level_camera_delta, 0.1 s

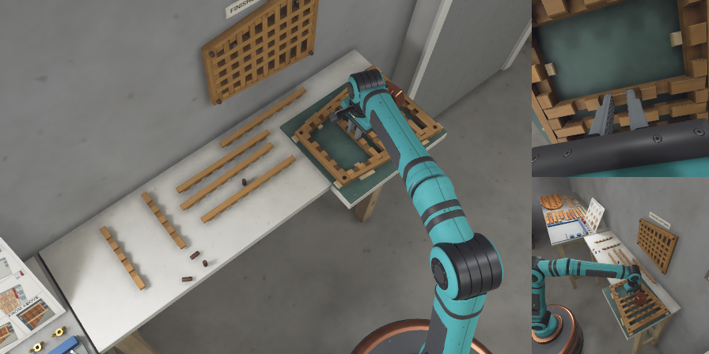R 251 1385 870, 0 100 0, -61 0 79, 20. Camera 1419, -1 89 46, 100 1 0

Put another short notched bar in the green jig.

R499501500500500500515
